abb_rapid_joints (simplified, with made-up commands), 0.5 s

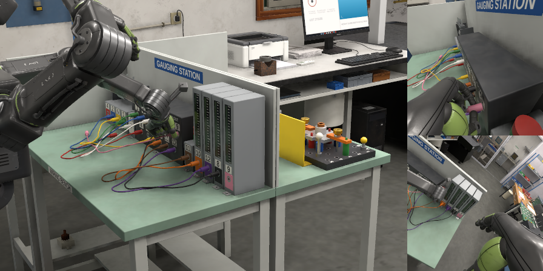R joints 142 49 -78 120 111 -105 75, 300 -168 441, 0 0 -100, 100 0 0, 96, tips 15 -12 123, 21 106 124, 4 106 125, -13 107 122, -28 104 102. L joints 94 8 -114 69 -120 93 -16, 631 129 96, 50 3 -86, 0 -100 -3, 0, tips 14 -36 105, 18 -59 108, 6 -45 63, -10 -43 56, -22 -42 51. Torso joints 379. Base. Camera -261 -1505 710, 50 81 -31, 85 -53 -3
T_ROB_R: MoveAbsJ [142.2,49.4,-77.8,120.3,111.1,-105.0,74.7], v10, fine, tool0;
T_ROB_R: g_MoveTo 96.0;
T_ROB_R: Set_thumb [15.0,-12.0,123.1];
T_ROB_R: Set_index [21.1,105.6,124.2];
T_ROB_R: Set_middle [4.0,106.3,125.3];
T_ROB_R: Set_ring [-12.5,106.7,121.6];
T_ROB_R: Set_little [-28.1,104.4,102.2];
T_ROB_L: MoveAbsJ [93.9,7.9,-113.9,68.8,-119.6,93.5,-15.9], v10, fine, tool0;
T_ROB_L: g_MoveTo 0.4;
T_ROB_L: Set_thumb [13.7,-36.3,104.7];
T_ROB_L: Set_index [18.2,-58.7,107.8];
T_ROB_L: Set_middle [6.4,-44.9,62.7];
T_ROB_L: Set_ring [-10.4,-43.2,55.6];
T_ROB_L: Set_little [-22.0,-41.9,50.7];
Set_torso [379.3];
Set_base [0.0,0.0,0.0];

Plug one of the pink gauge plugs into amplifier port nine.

T_ROB_R: MoveAbsJ [142.0,49.5,-77.9,120.2,111.0,-104.9,74.6], v10, fine, tool0;
T_ROB_R: Set_thumb [14.9,-12.0,123.1];
T_ROB_L: MoveAbsJ [93.8,9.3,-112.3,68.5,-119.2,90.9,-16.3], v20, fine, tool0;
T_ROB_L: g_MoveTo 0.0;
T_ROB_L: Set_thumb [20.4,-54.2,94.6];
T_ROB_L: Set_index [22.4,-40.6,96.1];
T_ROB_L: Set_middle [6.4,-44.6,63.3];
T_ROB_L: Set_ring [-10.2,-42.8,55.7];
T_ROB_L: Set_little [-21.6,-41.8,50.7];
Set_base [0.1,0.0,0.0];
